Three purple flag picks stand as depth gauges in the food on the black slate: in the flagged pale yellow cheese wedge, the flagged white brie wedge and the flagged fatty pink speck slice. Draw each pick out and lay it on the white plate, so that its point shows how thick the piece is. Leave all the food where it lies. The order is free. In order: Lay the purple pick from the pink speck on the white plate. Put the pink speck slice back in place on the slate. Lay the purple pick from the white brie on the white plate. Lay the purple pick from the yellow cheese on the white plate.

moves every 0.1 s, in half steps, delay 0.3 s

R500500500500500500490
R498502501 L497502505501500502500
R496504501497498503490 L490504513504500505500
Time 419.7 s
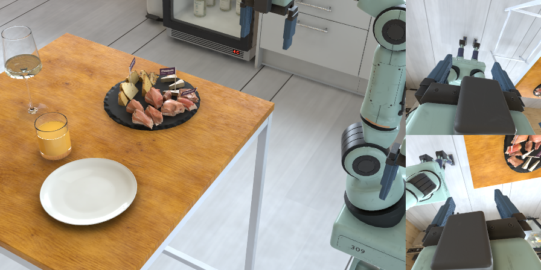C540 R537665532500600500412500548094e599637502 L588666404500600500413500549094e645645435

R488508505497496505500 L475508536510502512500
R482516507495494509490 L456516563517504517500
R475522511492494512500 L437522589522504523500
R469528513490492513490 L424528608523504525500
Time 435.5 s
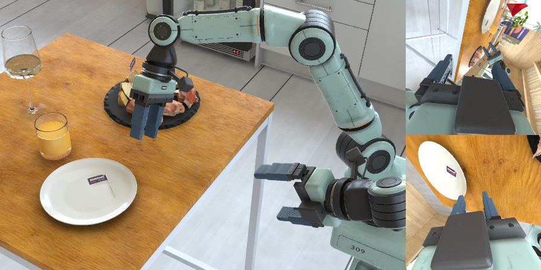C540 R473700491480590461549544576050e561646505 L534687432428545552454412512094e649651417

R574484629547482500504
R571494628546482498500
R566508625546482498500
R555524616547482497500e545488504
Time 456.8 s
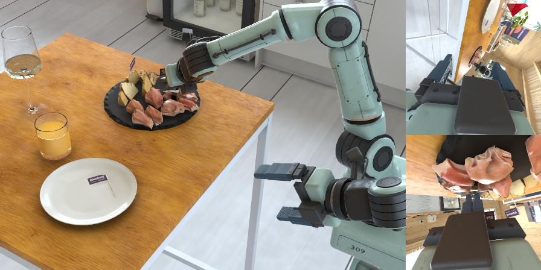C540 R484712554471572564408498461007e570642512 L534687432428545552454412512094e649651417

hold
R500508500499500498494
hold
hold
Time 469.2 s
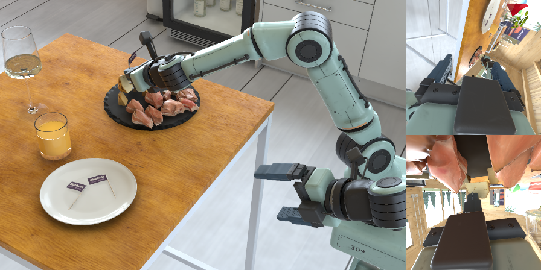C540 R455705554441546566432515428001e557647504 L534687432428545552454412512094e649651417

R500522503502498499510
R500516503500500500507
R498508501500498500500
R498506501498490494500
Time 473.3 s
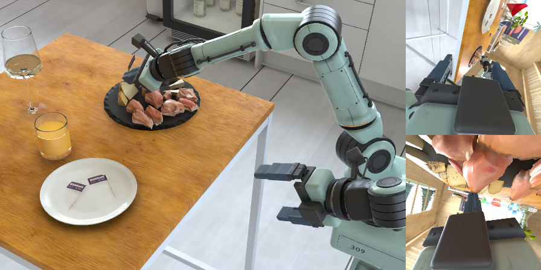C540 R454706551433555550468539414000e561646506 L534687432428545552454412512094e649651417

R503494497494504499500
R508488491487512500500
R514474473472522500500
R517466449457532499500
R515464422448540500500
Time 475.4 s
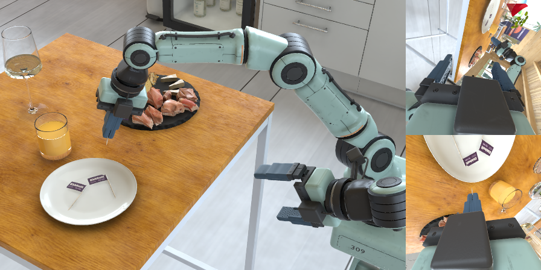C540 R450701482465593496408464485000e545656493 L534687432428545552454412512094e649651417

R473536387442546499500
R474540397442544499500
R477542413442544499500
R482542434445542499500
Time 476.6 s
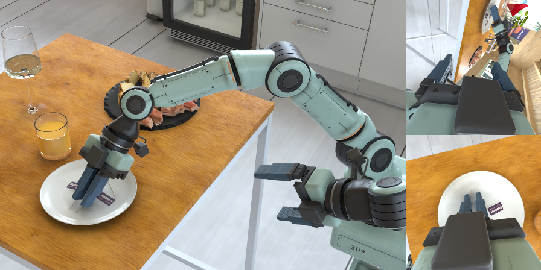C540 R442715450451575454421485560014e543658491 L534687432428545552454412512094e649651417

R506486501
R513466503502500499513
R522434505509502495500
R531408506518504490517
R533388509527508485500
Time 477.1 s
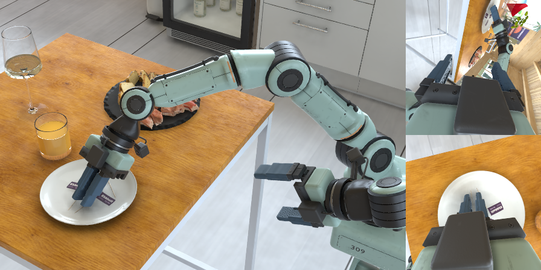C540 R443714450452574454421485560027e543658491 L534688432428545552454412512094e649651417

R533384509531508482506
R526402509528510484500
R521428506523508486500
R513460503
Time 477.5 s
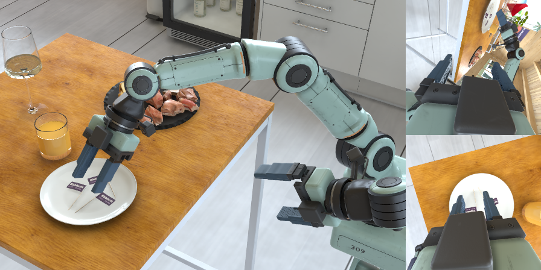C540 R448698451455582464422484560050e546656489 L534687432428545552454412512094e649651417

R507482502
hold
hold
hold
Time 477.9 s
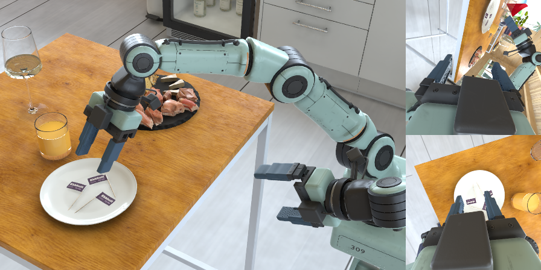C540 R450689452459587474423482561050e544659485 L534688432428545552454412512094e649651417

hold
hold
hold
hold
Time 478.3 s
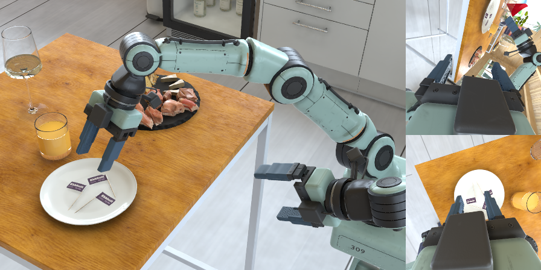C540 R450689452459588474423482561050e544659485 L534687432428545552454412512094e649651417

hold
hold
hold
hold
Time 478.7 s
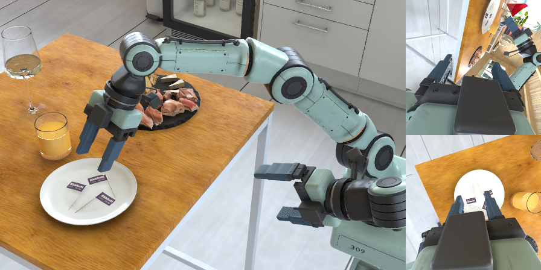C540 R450689452459588474423482561050e544659485 L534687432428545552454412512094e649651417

done
